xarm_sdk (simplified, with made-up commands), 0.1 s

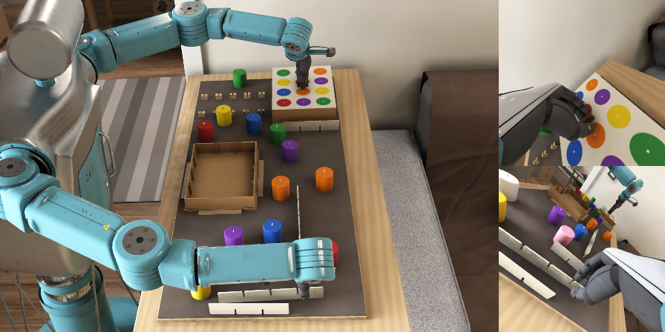R 623 -296 39, -1 0 -100, 6 100 0, 10, tips 15 34 124, 24 60 125, 6 58 126. L 644 405 88, 0 0 -100, 0 -100 0, 18, tips 16 -31 124, 24 -63 125, 6 -63 125. Base. Camera 600 -1106 997, -6 78 -62, 100 3 -6
right.set_servo_cartesian([623.1, -295.6, 38.7, -180.0, -0.3, 176.8])
right.set_gripper_position(89)
right.move_thumb(15.4, 34.1, 124.4)
right.move_index(23.7, 60.4, 125.1)
right.move_middle(6.0, 57.9, 125.6)
left.set_servo_cartesian([643.5, 404.9, 87.7, 179.9, -0.1, -0.2])
left.set_gripper_position(156)
left.move_thumb(15.6, -30.8, 124.3)
left.move_index(23.6, -63.3, 125.2)
left.move_middle(6.1, -63.4, 125.0)
base.move(0.0, 0.0, 0.0)

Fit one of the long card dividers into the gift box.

right.set_servo_cartesian([623.0, -295.6, 38.9, -180.0, -0.3, 176.8])
right.set_gripper_position(23)
right.move_thumb(15.4, 38.1, 124.4)
right.move_index(23.7, 56.5, 125.1)
right.move_middle(6.0, 52.9, 125.6)
left.set_servo_cartesian([643.1, 404.9, 87.7, 179.9, 0.0, -0.2])
left.set_gripper_position(93)
left.move_thumb(15.1, -34.7, 124.3)
left.move_index(23.6, -59.3, 125.2)
left.move_middle(6.1, -59.4, 125.0)
base.move(-0.1, -0.1, 0.0)
